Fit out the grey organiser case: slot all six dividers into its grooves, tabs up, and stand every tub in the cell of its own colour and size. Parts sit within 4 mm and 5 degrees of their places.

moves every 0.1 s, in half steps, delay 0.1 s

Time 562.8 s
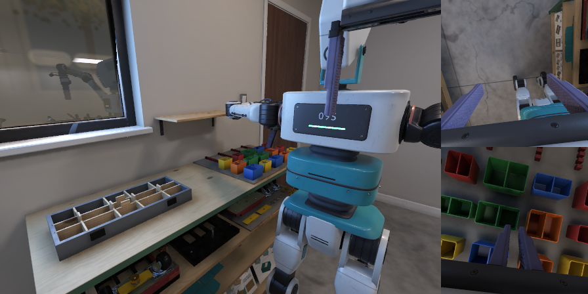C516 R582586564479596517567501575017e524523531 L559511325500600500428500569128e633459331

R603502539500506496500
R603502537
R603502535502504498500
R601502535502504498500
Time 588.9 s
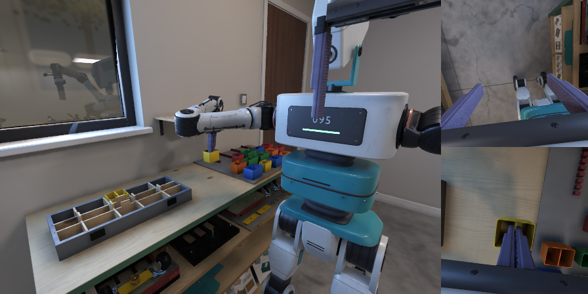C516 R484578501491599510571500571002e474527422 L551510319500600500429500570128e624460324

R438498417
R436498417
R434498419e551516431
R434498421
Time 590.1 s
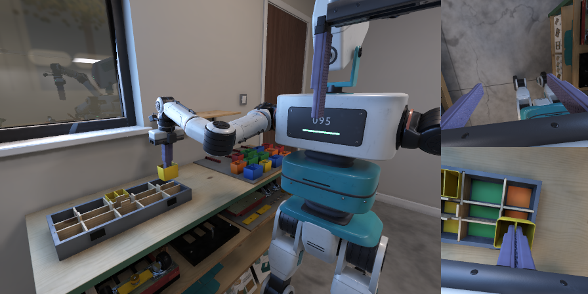C516 R439578444491599510571499571002e500532390 L551510319500600500429500570128e624461325

R441502415
R441502415
R443502414e496486502
R444502416e491486505
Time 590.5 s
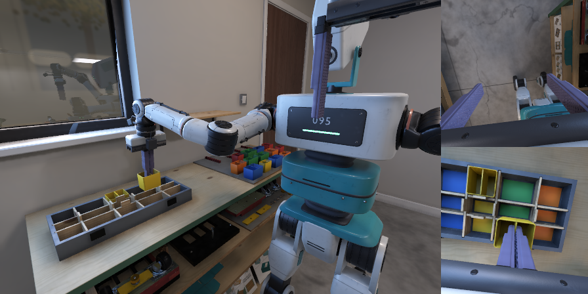C516 R428579427491599510571499571002e500530390 L551510319500600500429500570128e624461325

R448504422e487488509
R457508433
R470518457
R484526480
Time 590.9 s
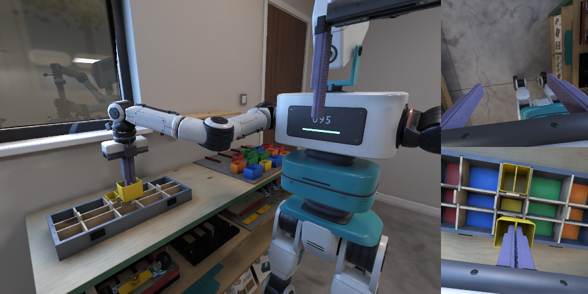C516 R418582412491599510571500571002e497529392 L551511319500600500429500570128e624460324

R494518495
R500506500
hold
hold
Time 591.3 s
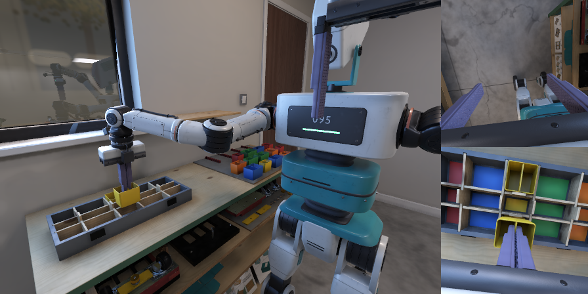C516 R418583412490599509571500571002e497530392 L551510319500600500429500570128e624460324

R500502500
R498508500
R498516500
R500520500
R500522500
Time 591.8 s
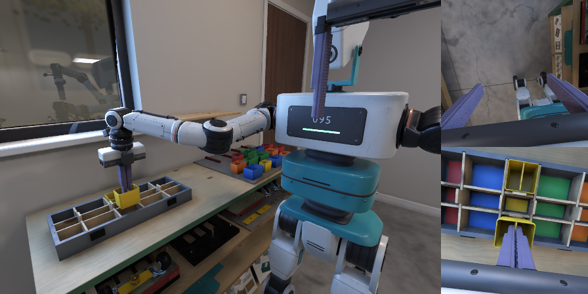C516 R418586412490599509571500571002e497532392 L551510319500600500429500570128e624460324

R500524500
R500528500
R500532500
R500534500
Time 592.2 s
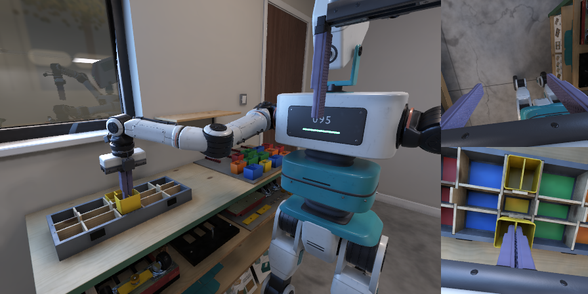C516 R418592412490599509571500571002e498535393 L551510319500600500429500570128e624460324

R502534500
R500534500
R500530500
R500516500
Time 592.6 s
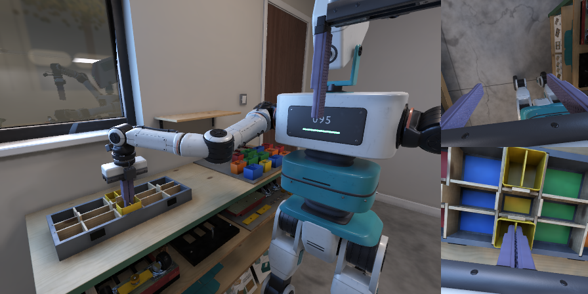C516 R418599412490599510571500571002e498539393 L551510319500600500429500570128e624460324

hold
R500502500
hold
R500502500500500500511
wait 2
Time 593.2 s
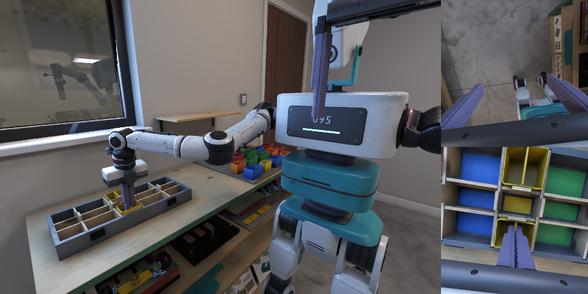C516 R418600412490599510571500571002e498539393 L551510319500600500429500570128e624460324

hold
R500498500
R502480498
R504462498
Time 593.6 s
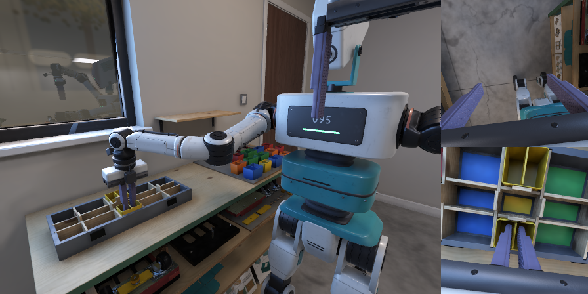C516 R418599412490599509571500571013e499539393 L551510319500600500429500570128e624460324

R508446501e505472490
R513440507e505464488
R523458527e507482491
R535480550500500498504e511496491
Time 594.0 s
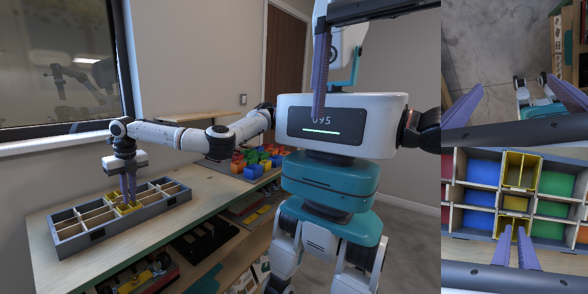C516 R421588414490599509570500571013e500533390 L551510319500600500429500570128e624460324

R545494571498500498500
R554496582498500498500
R559496587498500496500
R561496587
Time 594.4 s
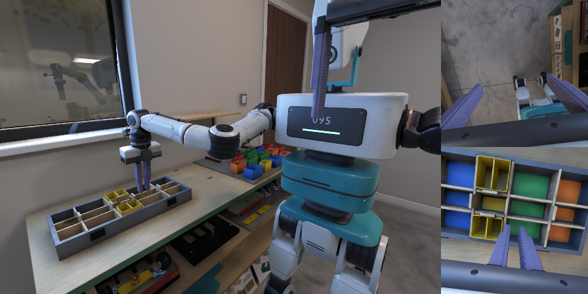C516 R431587429491599508570501571017e502534389 L551510319500600500429500570128e624460324

R563498587
R563498585500500498500
R566498583500500496500
R566498583500500496500e478498516
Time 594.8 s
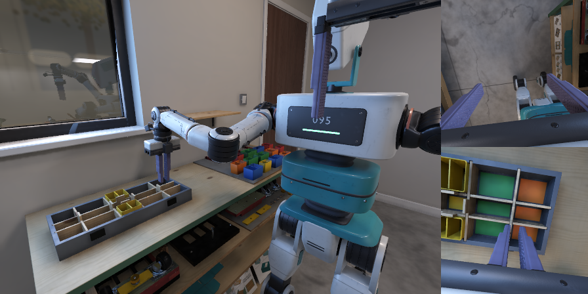C516 R447586450492599507570501571017e501536391 L551510319500600500429500570128e624460324

R568498582498500496500
R568498580
R570500578e467486527
R572500578500500496500e460470532
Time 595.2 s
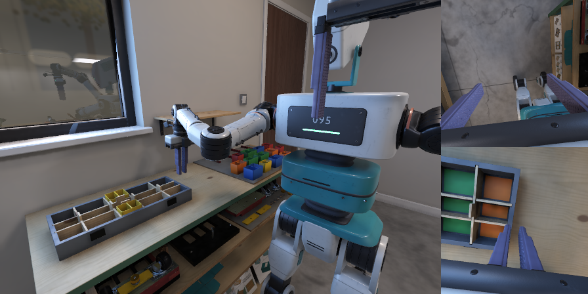C516 R460586466494600505570501571017e494534396 L551510319500600500429500570128e624460324

R575498574e455474544
R575498574500500498500
R575500572500500498500
R577500570498500496500
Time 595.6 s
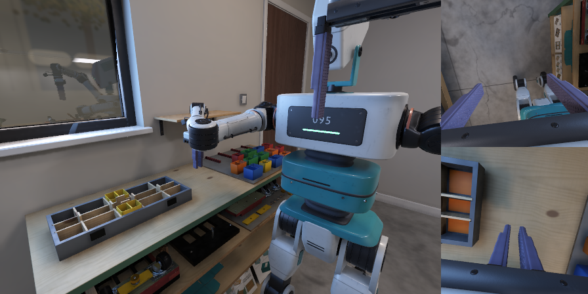C516 R479586484495600504570501571017e483530407 L551511319500600500429500570128e624460324

R581500569
R584500565
R586500559500500498500
R588502558e464498609
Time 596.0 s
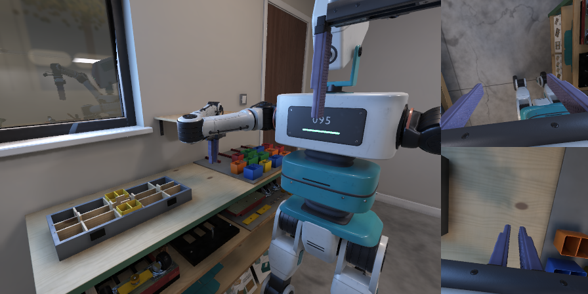C516 R498586499496600503570501571017e472528428 L551510319500600500429500570128e624460324

R591502554500500496500
R593502550498500496500
R596502542
R598502540
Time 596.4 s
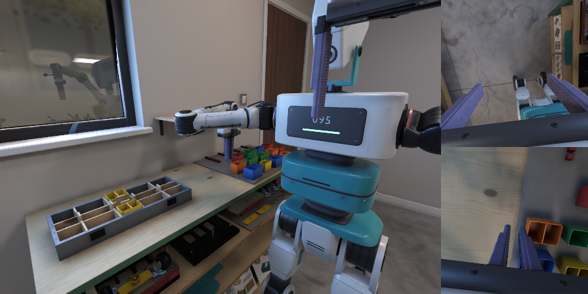C516 R518586509497600502570501571017e468526455 L551511319500600500429500570128e624460324

R599502536500500496500
R601502533
R602502527
R602502523498500498500
